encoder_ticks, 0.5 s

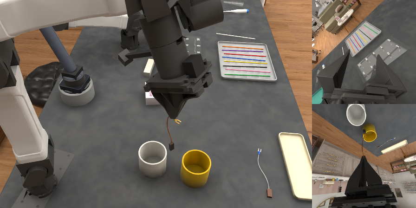R joints 29 0 83 80 111 45, 335 -181 214, 41 -18 -89, 32 94 -4, 2. L joints -39 -76 170 32 53 113, 279 304 117, 88 -6 -47, -38 -70 -61, 75. Camera 408 -547 622, -19 67 -72, 96 28 1
2383,2051,2992,2958,3309,2558,2,1603,1188,3981,2409,2648,3328,75

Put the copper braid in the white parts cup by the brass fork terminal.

2383,2018,3023,2966,3300,2560,0,1603,1188,3981,2409,2648,3328,75
